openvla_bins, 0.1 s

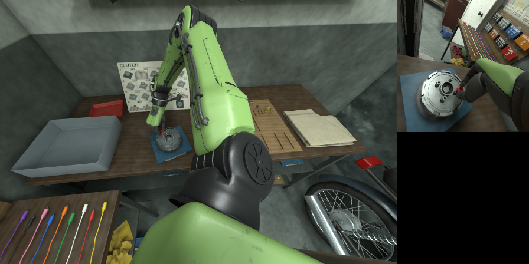R -188 -4 671, 0 62 79, -41 72 -56, 5, tips 15 32 124, 16 59 126, 7 44 67, -10 42 59. Base. Head -66 52. Camera 634, 0 -61 -79

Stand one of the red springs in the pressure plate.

128 129 129 128 128 128 0 128 128 128 128 128 128 128 128 128 128 128 128 128 128 128 128 128
